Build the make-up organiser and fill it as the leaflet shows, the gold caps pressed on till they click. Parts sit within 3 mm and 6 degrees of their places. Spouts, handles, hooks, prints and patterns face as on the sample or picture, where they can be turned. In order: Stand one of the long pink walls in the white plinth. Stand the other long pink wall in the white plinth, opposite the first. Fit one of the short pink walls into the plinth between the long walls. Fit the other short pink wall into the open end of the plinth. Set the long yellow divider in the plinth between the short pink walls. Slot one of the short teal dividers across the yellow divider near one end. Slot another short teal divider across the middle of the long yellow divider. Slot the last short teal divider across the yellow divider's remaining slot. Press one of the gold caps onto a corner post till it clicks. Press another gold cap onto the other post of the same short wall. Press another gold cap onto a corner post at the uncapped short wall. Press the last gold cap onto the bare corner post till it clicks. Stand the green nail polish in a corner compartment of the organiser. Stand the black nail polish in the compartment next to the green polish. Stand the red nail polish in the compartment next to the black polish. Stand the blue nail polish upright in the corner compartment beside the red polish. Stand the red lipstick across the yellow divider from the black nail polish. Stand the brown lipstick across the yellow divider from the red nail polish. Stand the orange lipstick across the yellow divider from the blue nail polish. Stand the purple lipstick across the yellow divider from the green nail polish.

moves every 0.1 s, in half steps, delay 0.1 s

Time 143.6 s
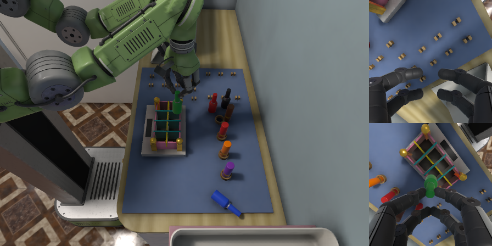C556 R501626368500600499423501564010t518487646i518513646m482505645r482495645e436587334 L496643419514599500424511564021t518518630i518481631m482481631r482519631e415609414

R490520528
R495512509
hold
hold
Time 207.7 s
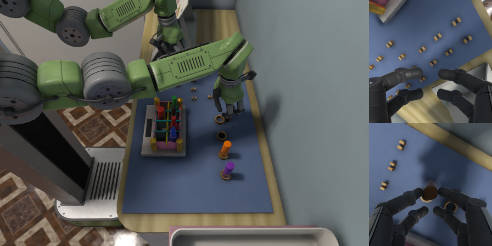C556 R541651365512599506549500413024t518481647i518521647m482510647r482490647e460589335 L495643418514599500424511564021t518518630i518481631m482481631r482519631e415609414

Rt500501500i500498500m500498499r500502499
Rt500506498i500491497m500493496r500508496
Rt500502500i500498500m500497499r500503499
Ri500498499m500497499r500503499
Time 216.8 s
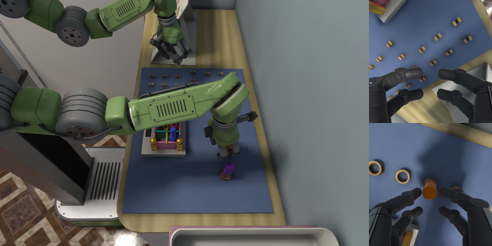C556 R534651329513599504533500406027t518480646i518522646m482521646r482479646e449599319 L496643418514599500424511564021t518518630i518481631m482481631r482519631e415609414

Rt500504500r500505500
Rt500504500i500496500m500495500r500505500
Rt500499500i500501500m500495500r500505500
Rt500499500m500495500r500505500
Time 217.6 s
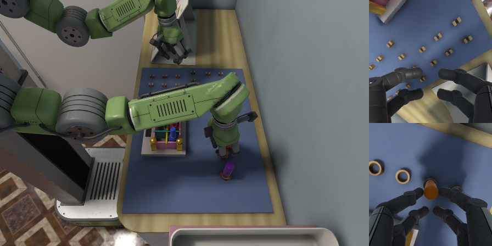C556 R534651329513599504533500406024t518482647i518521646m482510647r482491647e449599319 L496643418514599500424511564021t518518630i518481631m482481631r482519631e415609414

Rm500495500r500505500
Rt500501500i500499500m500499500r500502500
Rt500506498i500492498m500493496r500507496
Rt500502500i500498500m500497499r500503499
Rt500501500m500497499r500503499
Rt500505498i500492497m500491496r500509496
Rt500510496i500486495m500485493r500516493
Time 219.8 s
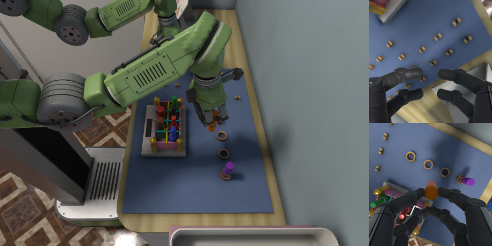C556 R519623340513599505546499411019t518484646i518519646m482506646r482495646e442592322 L495643418514599500424511564021t518518630i518481631m482481631r482519631e415608414

R421482516500480502500
R418494507500480502500
R417500497500480502500e438516488
R418500487500480502500e435518484
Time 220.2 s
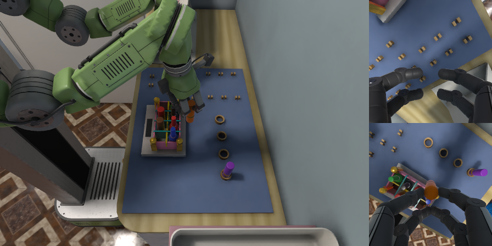C556 R501620342512599507559499420019t518484646i518519646m482506646r482495646e425591320 L496643418514599500424511564021t518518630i518481631m482481631r482519631e415609414

R419504480498480502500e433514483
R426510475498484502500
R438522474498486502500
R455536480500490502500
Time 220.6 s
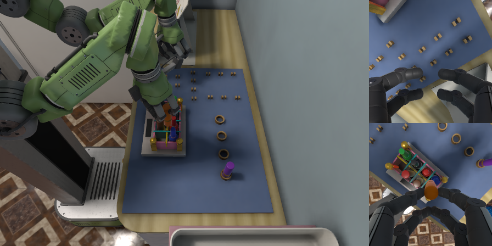C556 R487621339512599508568498427019t518484646i518519646m482506646r482495646e415594318 L495643418514599500424511564021t518518630i518481631m482481631r482519631e415609414

R472548486500494502500
R487550494
R496544497
R498528498e494512497
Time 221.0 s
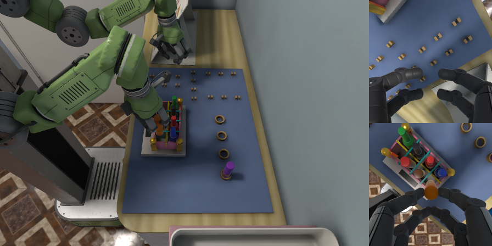C556 R482631336511599509571498430019t518484646i518519646m482506646r482495646e407601316 L496643418514599500424511564021t518518630i518481631m482481631r482519631e415609414

R496514501e494502499
R496504501e496498499
Re500500500
hold
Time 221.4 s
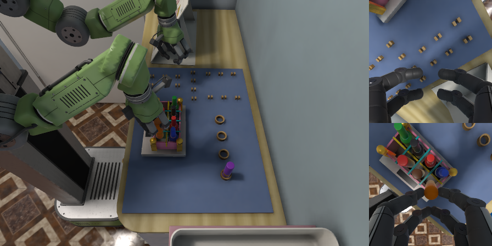C556 R482634336510599508571498429019t518484646i518519646m482506646r482495646e406602315 L495643418514599500424511564021t518518630i518481631m482481631r482519631e415609414

hold
hold
hold
R500502502496496503500
R504508503493492505500
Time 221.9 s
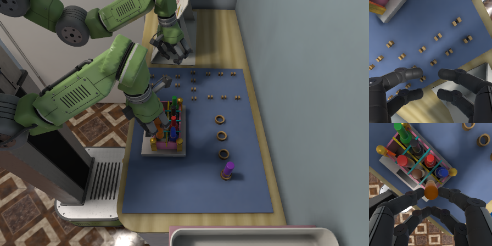C556 R482634336510599508571498429019t518484646i518519646m482506646r482495646e406602315 L496643418514599500424511564021t518518630i518481631m482481631r482519631e415609414

R504516503495494505500
R500526502e502506500
R498534500e492508497
R496538499e490510497
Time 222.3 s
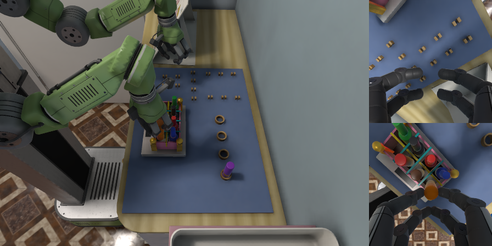C556 R483638337507600505573498432019t518484646i518519646m482506646r482495646e408602316 L496643418514599500424511564021t518518630i518481631m482481631r482519631e415609414

R496536499e492514497
R498530498e496518499 Le502500500
R498522500
R498512500
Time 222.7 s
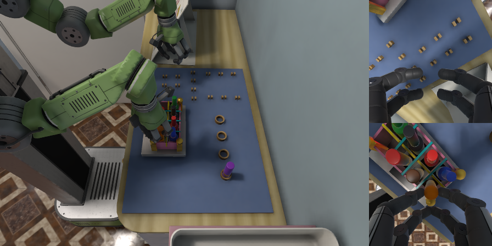C556 R483645336507600505573498432019t518484646i518519646m482506646r482495646e407605316 L495643418514599500424511564021t518518630i518481631m482481631r482519631e415609414

R498506500
hold
hold
Rt500508497i500488496m500488494r500512494
Rt500503499i500496499m500496498r500504498
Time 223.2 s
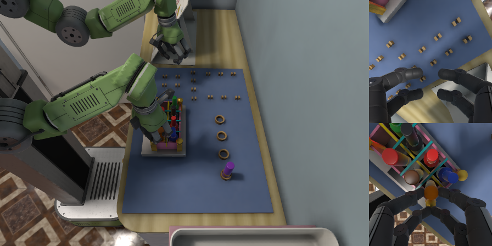C556 R483646337508600506573498432020t518484646i518519646m482507646r482495646e406606316 L496643418514599500424511564021t518518630i518481631m482481631r482519631e415609414

Rt500499500i500501500m500501500r500499500
Rt500499500i500501500m500501500r500499500
Rt500498500i500501500m500502500r500499500
R498498500t500498500i500502500m500502500r500498500
R498486500t500494500i500506500m500507500r500493500
R500470498500498500500t500489500i500511500m500518500r500482500
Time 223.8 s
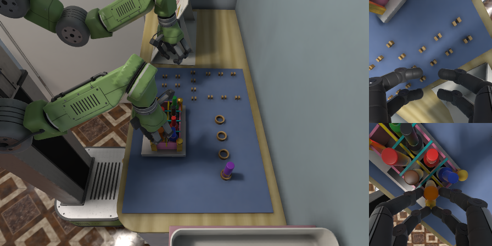C556 R483647337507600505573498432024t518482646i518521646m482509647r482493647e406606316 L496643418514599500424511564021t518518630i518481631m482481631r482519631e415609414

R507452495500488500500t500487500i500513500m500520500r500479500
R519444491498474498500t500492500i500509500r500483500
R538458485496452497500t500498500i500503500
R554482479493434495500i500499500
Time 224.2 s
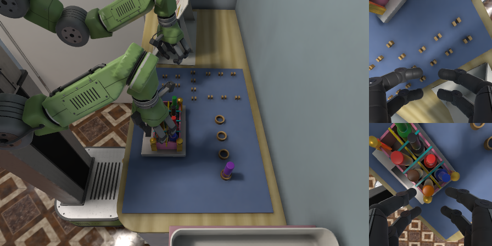C556 R486637335508600505582497443049t518469646i518534646m482529647r482472647e412601317 L495643418514599500424511564021t518518630i518481631m482481631r482519631e415609414

R563496476493424493500i500497500e555498505
R567500475491420493500e557498503 Le500496500
R567498473491418493500
R565498473491418493500
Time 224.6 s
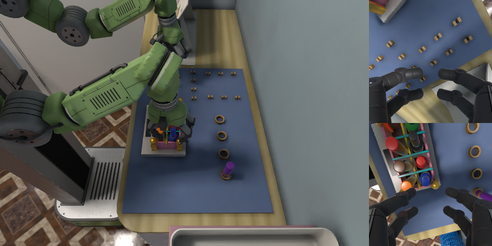C556 R500636330508600504600492495046t518469646i518532646m482530647r482470647e425601317 L496643418514599500424511564021t518518630i518481631m482481631r482519631e415609414

R565498473491418493500
R567498473491418493500
R567498473491416491500
R567498473489416491500
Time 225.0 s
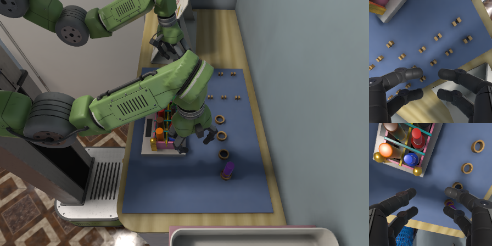C556 R515636325510599504584490553046t518469646i518531646m482530647r482469647e439602317 L496643418514599500424511564021t518518630i518481631m482481631r482519631e415609414

R565498475489418493500
R565498475489418493500
R565500473489418493500
R565502473489420493500
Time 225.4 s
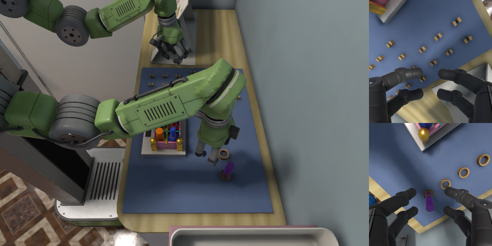C556 R528636320511599503545492589046t518469646i518531646m482530647r482469647e448601316 L496643418514599500424511564021t518518630i518481631m482481631r482519631e415609414

R559516476489428493500
R548532482491438495500
R531534488494458497500
R513524494496478497500
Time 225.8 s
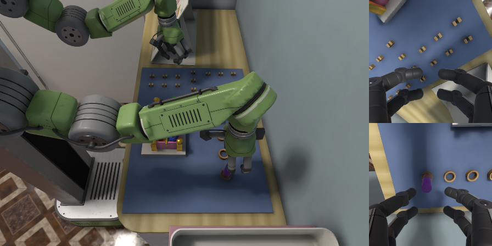C556 R541639315512599503494498600046t518469646i518531646m482530647r482469647e459599314 L496643418514599500424511564021t518518630i518481631m482481631r482519631e415609414

R502512498
hold
hold
hold
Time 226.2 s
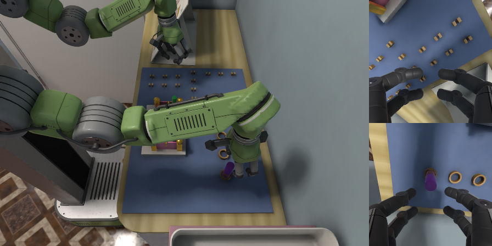C556 R543643314513599502484500599046t518470646i518531646m482530647r482469647e459600313 L495643418514599500424511564021t518518630i518481631m482481631r482519631e415609414

hold
hold
R498500502
R498500502
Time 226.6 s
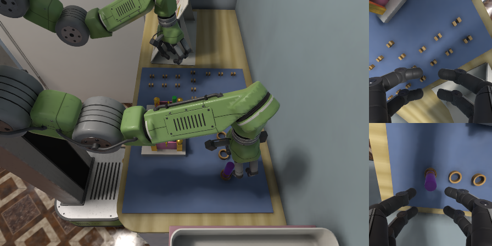C556 R543643314513599502484500599046t518469646i518531646m482530647r482469647e459600313 L496643418514599500424511564021t518518630i518481631m482481631r482519631e415609414

hold
hold
R498512500t500504500i500496500m500495500r500505500
R496524499
R496528499t500504500i500496500m500495500r500505500
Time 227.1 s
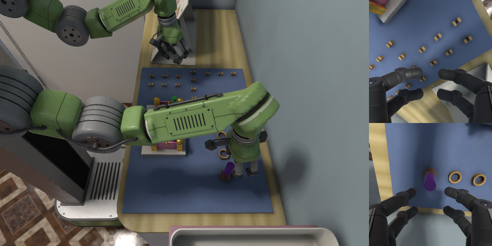C556 R543645314513599502484500599042t518472646i518530646m482528647r482472647e459601313 L496643418514599500424511564021t518518630i518481631m482481631r482519631e415609414

R498526498t500504500i500496500m500495500r500505500
R498518500t500504500i500496500m500495500r500505500
R498508500t500504500i500496500m500495500r500505500
Rt500504500i500496500m500495500r500505500
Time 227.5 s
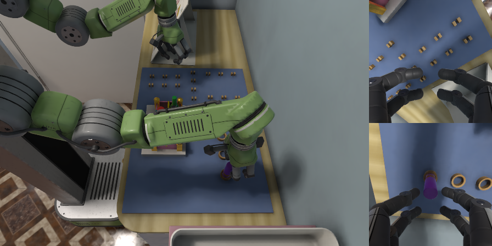C556 R543650314513599502484500599032t518477646i518525646m482522647r482478647e458602313 L496643418514599500424511564021t518518630i518481631m482481631r482519631e415609414

Rt500504500i500496500m500495500r500505500
Rt500504500i500496500m500495500r500505500
Rt500504500i500496500m500495500r500505500
Rt500504500i500496500m500495500r500505500
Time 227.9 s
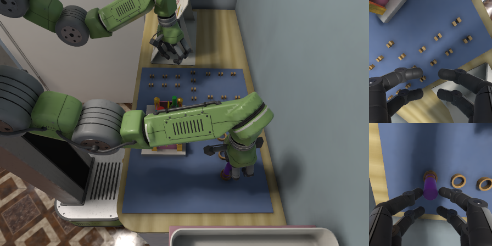C556 R543650314513599502484500599024t518481646i518521646m482517647r482483647e458602313 L496643418514599500424511564021t518518630i518481631m482481631r482519631e415609414

Rt500499500i500501500m500495500r500505500
Ri500501500m500495500r500505500
Rm500495500r500505500
Rm500495500r500505500
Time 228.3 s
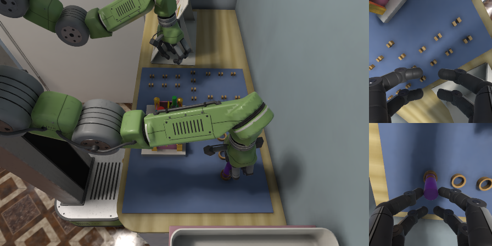C556 R543650314513599502484500599024t518481646i518521646m482511647r482489647e458602313 L496643418514599500424511564021t518518630i518481631m482481631r482519631e415609414

Rm500495500r500505500
Rt500501500i500498500m500498499r500503499
Rt500506498i500491497m500492496r500508496
Rt500504500i500496500m500497499r500503499
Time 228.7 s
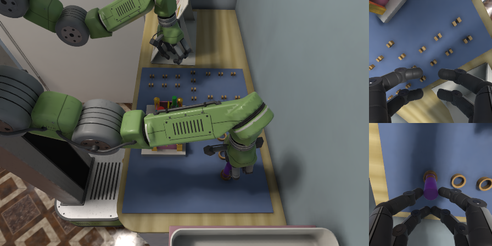C556 R543650314513599502484500599023t518482646i518520646m482507647r482493647e458602313 L496643418514599500424511564021t518518630i518481631m482481631r482519631e415609414

Rt500501500i500499500
Rt500505499i500493498m500492497r500508497
Rt500509497i500485495m500486493r500515493
Rt500511495i500483493m500484491r500517491
Rt500511496i500483494m500483492r500517492
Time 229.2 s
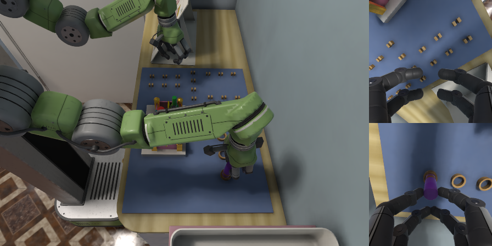C556 R543650314513599502484500599019t518483647i518518646m482506646r482495646e458602313 L496643418514599500424511564021t518518630i518481631m482481631r482519631e415609414

Rr500517492
Rt500511496
R496494501
R496484501
R499466504500498500500
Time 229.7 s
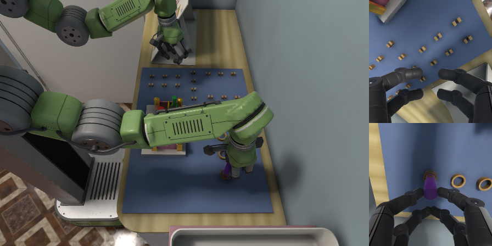C556 R543649314513599502484500599018t518483646i518518646m482505646r482495646e458602313 L496643418514599500424511564021t518518630i518481631m482481631r482519631e415609414

R498438512500492500500
R496416531498482500500
R492404560496468503500
R487406586497452504500
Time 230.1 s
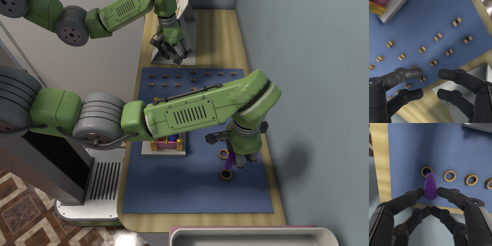C556 R542636318513599502475501597018t518483646i518518646m482505646r482495646e460598315 L496643418514599500424511564021t518518630i518481631m482481631r482519631e415609414

R481416601497440506500e522456545 Le502498500
R473434604495432507500e512456547
R467460601497428504500 Le504504499
R458484594499430504500
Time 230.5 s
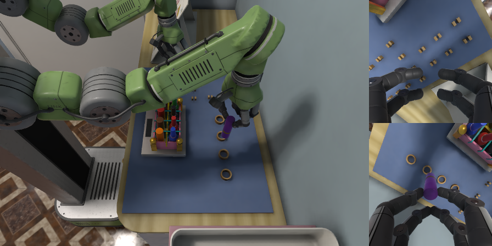C556 R538620339508600504436503577018t518483646i518518646m482505646r482495646e463589324 L496643419514599500424511564021t518518630i518481631m482481631r482519631e414608414

R449500585499430506500
R442496578501430504500
R434498569501430504500
R427498560501430504500
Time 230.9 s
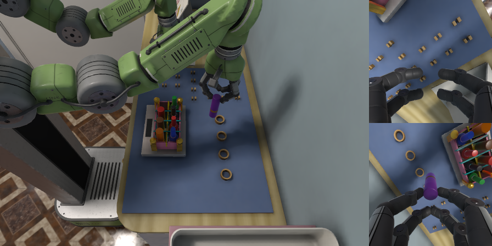C556 R527620357503600506406501535018t518483646i518518646m482505646r482495646e459588331 L496643418514599500424511564021t518518630i518481631m482481631r482519631e415609414

R420498553503430504500
R411500546504430503500
R404500539504430503500
R399500529504432503500
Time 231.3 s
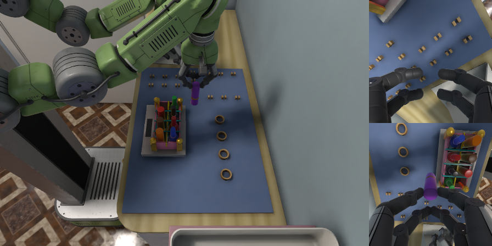C556 R507619369497600508402499478018t518483646i518518646m482505646r482495646e444586334 L496643419514599500424511564021t518518630i518481631m482481631r482519631e415609414

R394500522506434503500
R399508515506440503500
R414524507504450503500e439498480 Le502502500
R438542502504466503500
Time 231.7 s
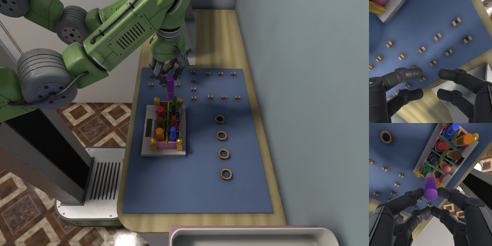C556 R487622373493599509421500438018t518483646i518518646m482505646r482495646e429585331 L495643418514599500424511564021t518518630i518481631m482481631r482519631e415609414

R468556500502482502500
R488556500
R496538499500498502500
R498518498
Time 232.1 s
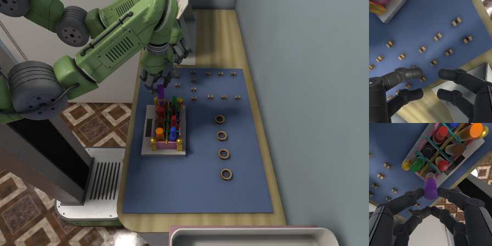C556 R483631373491599509427500432018t518483646i518518646m482505646r482495646e426591329 L496643418514599500424511564021t518518630i518481631m482481631r482519631e415609414

R498506498
hold
hold
hold
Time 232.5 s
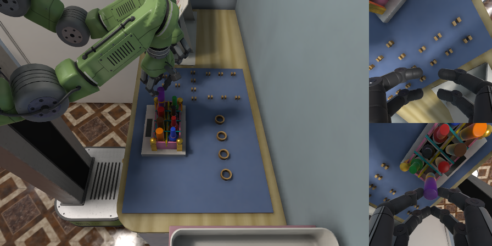C556 R483633373490599509427499432018t518483646i518518646m482505646r482495646e425593329 L495643418514599500424511564021t518518630i518481631m482481631r482519631e415609414

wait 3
R498498498
hold
hold
R498502498500500498500
